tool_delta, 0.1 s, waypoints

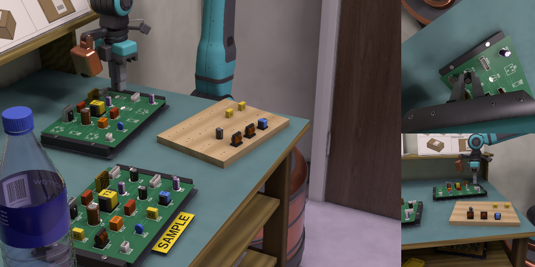R -219 676 1561, 0 100 -1, 73 -1 -69, 16. Camera 1582, -1 46 89, 100 2 0

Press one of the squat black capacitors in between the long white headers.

R500501510500500500484
